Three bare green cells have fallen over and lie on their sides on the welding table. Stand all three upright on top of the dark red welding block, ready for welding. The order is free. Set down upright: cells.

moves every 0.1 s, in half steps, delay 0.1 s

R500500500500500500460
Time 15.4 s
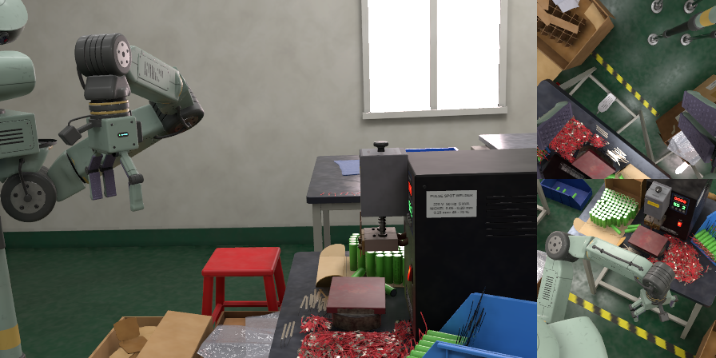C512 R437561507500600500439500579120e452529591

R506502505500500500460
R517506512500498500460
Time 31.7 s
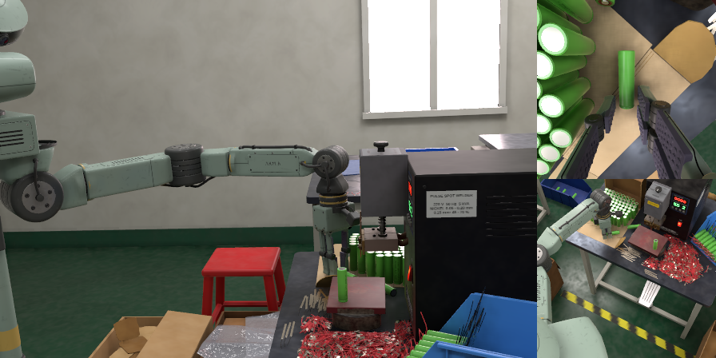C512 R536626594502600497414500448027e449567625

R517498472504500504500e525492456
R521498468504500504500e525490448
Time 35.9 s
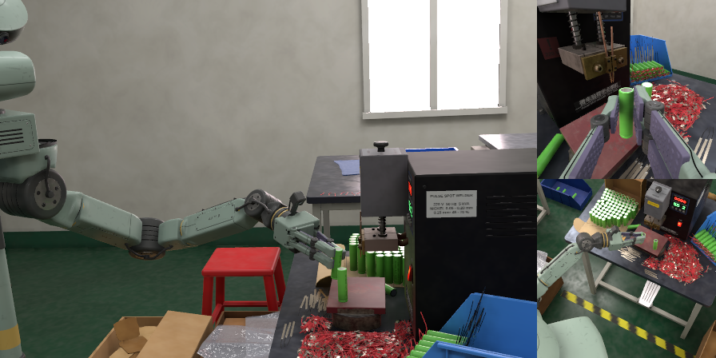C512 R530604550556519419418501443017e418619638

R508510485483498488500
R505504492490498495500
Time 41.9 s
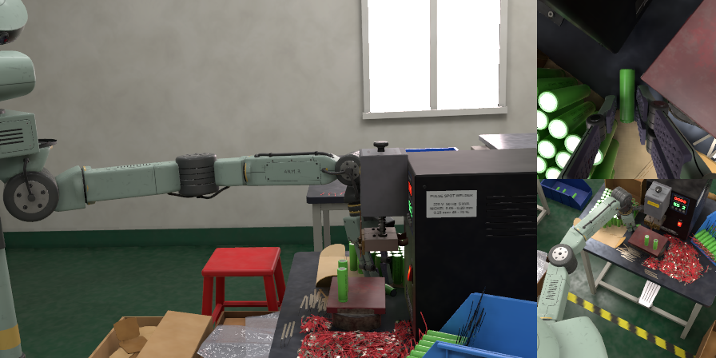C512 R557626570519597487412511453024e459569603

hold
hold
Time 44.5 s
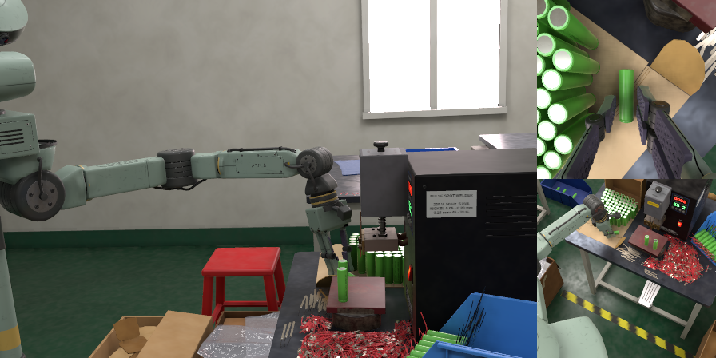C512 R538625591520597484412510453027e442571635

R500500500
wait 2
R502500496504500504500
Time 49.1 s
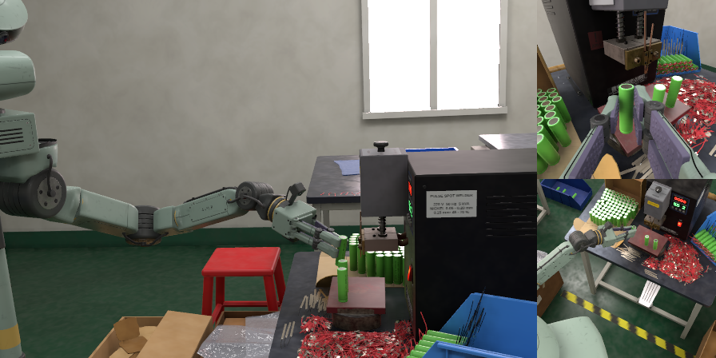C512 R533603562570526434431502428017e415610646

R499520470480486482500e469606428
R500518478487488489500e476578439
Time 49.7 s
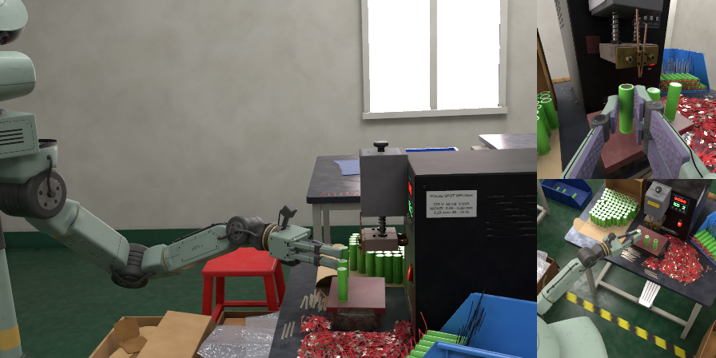C512 R533607556578508438438500421017e408633632

R500500500
hold
R500504500
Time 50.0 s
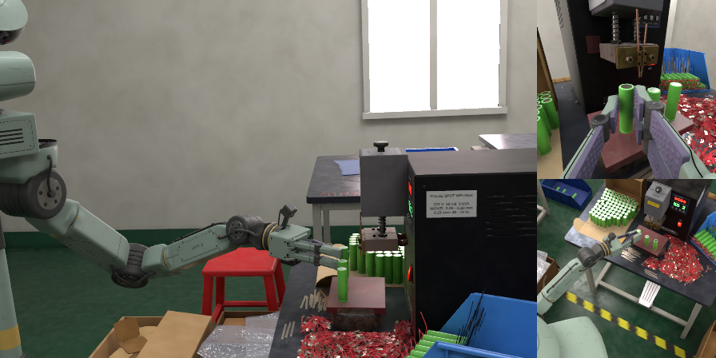C512 R533607556578509439438500421017e408632632

R500510500e495514487
R500514500e492520479
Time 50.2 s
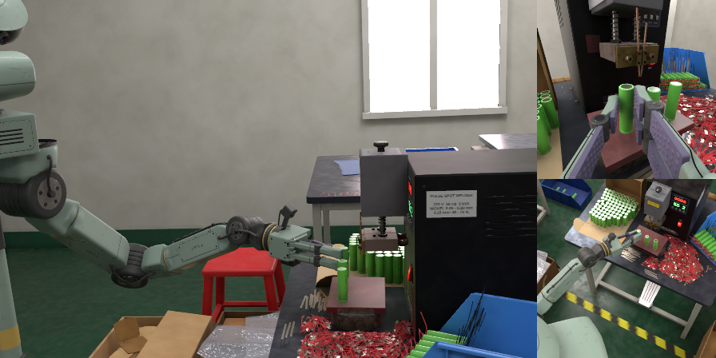C512 R533607556578509439438500421017e408633632

R500516500e492520479
R500512500e494516481
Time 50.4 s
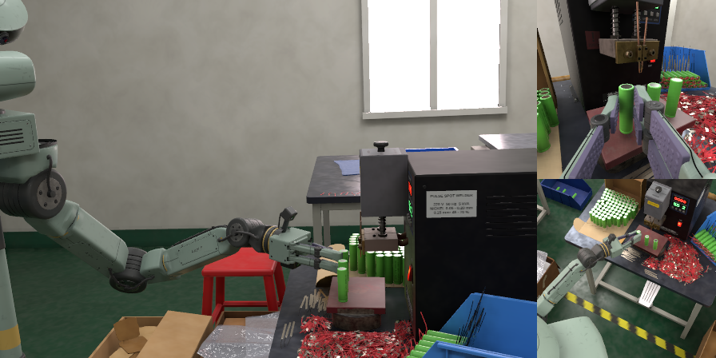C512 R533609556578509438438500421017e408635629

R500510500e496516483
Re497508490
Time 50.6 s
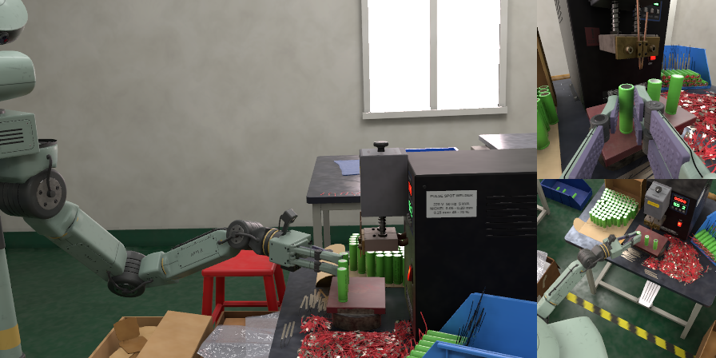C512 R533610556578509439438500421017e407637628

hold
hold
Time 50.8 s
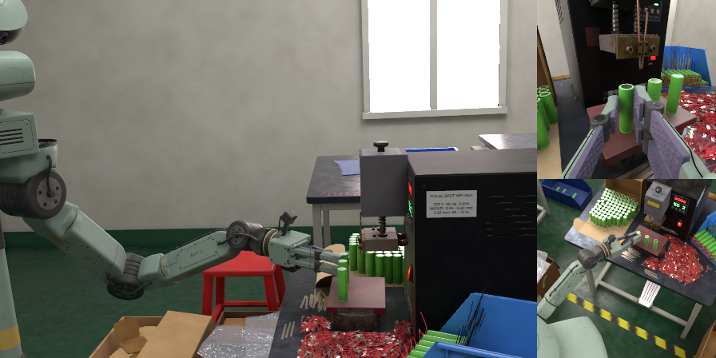C512 R533610556578508439438500421017e407638626

hold
R500504500500500500513
hold
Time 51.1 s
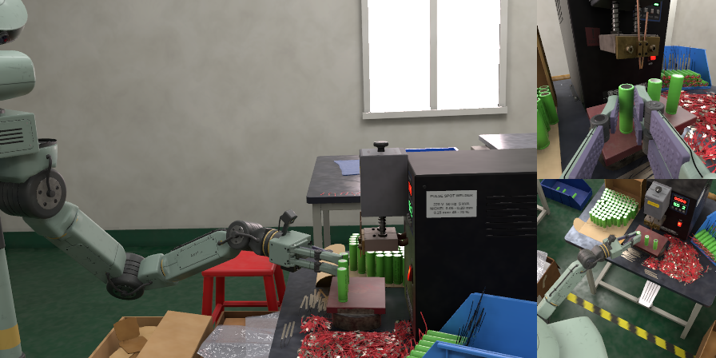C512 R533610556578508439438500421017e406638626

hold
hold
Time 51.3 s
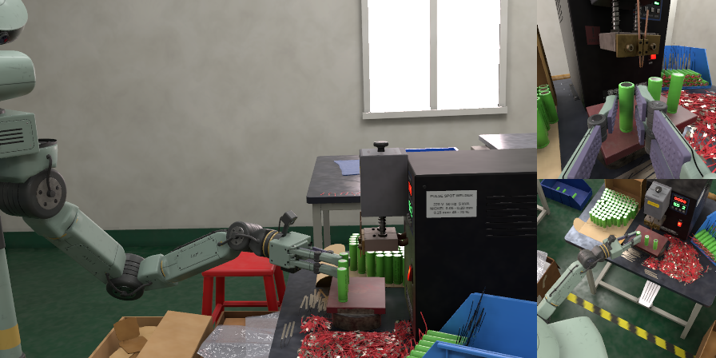C512 R533611556579508439438500421025e406638626

hold
hold
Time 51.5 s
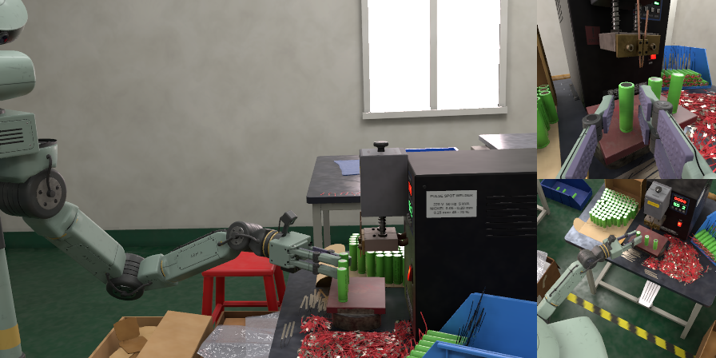C512 R533611556579508439438500421030e406638626

R491498507
R478498516
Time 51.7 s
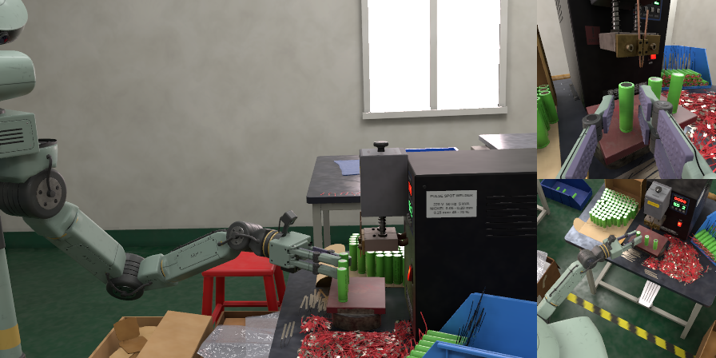C512 R533611556578508439438500421030e406638626

R458492534
R443482546e446512517
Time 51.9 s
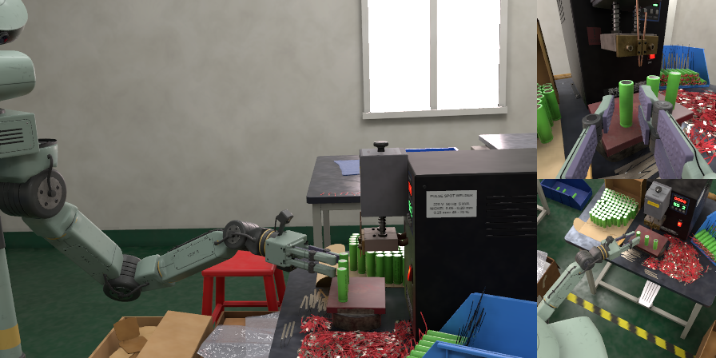C512 R530611559578508439438500421030e404639626

R437466550e447504523
R443458542e459498524
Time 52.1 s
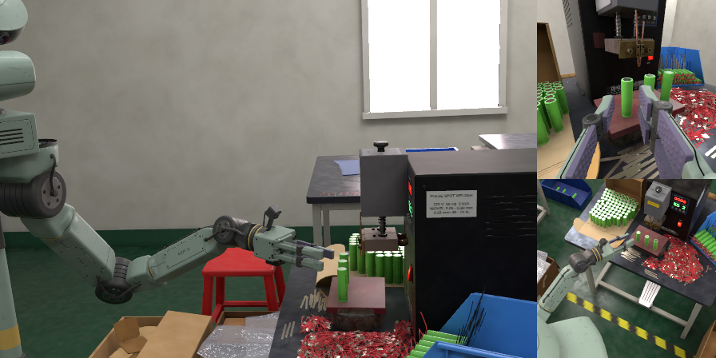C512 R523608564579508439439500421030e398640628

R459462532e474494519
R476472520e486492515
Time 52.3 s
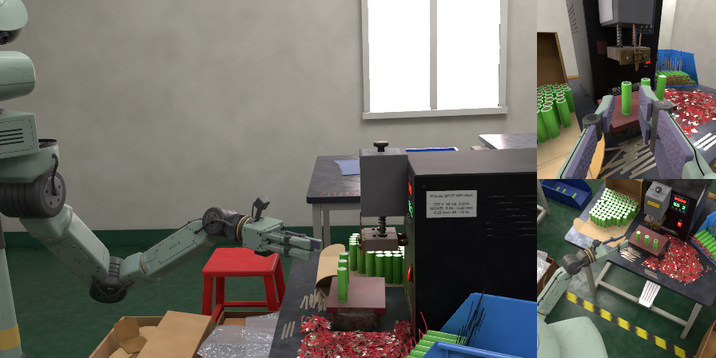C512 R517603568579508439439500421030e393640630

R489484509e497494508
Re502498502
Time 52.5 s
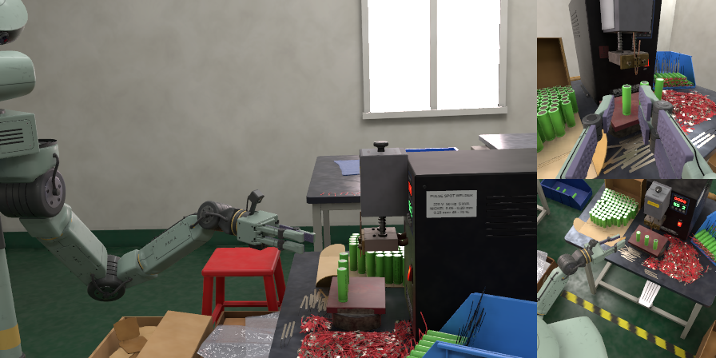C512 R515601570579508439439500421030e392640631

hold
hold
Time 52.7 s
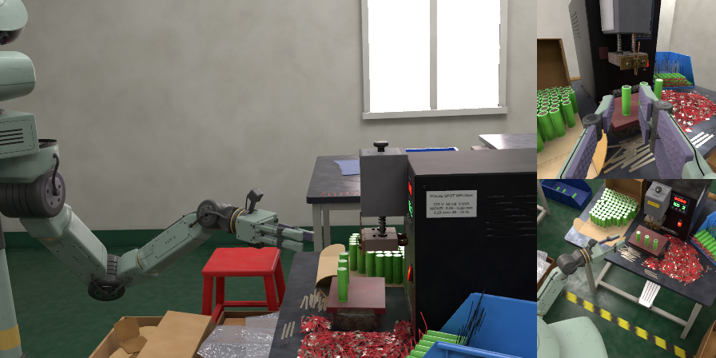C512 R515601570579508439438500421030e392640632

hold
hold
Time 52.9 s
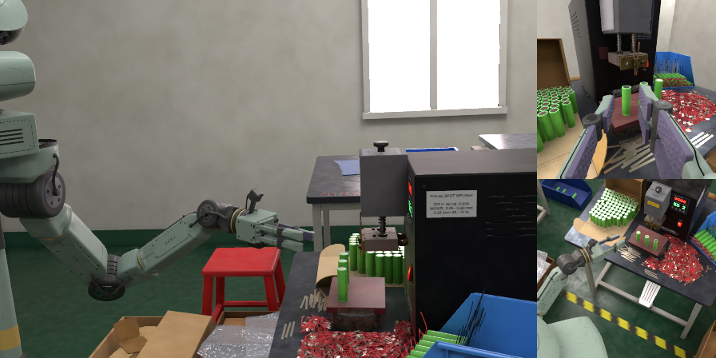C512 R515601570578508439438500421030e392640632

hold
hold
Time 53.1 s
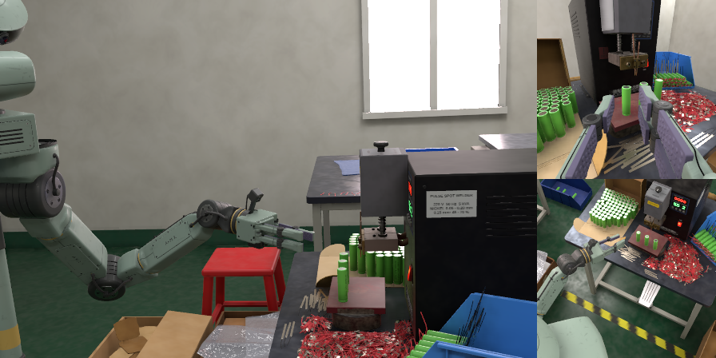C512 R515601570578508439438500421030e392640632

hold
hold
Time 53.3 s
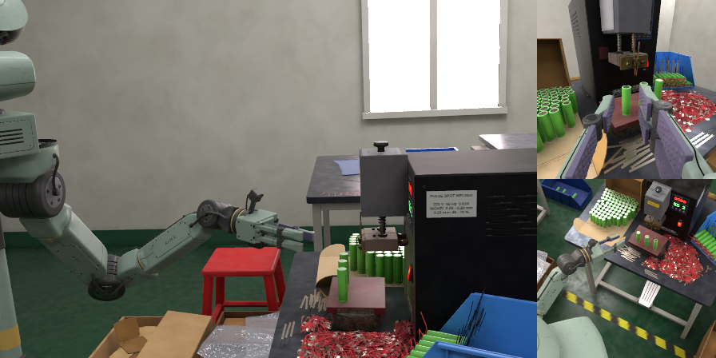C512 R515601570578508439438500421030e392640632

done
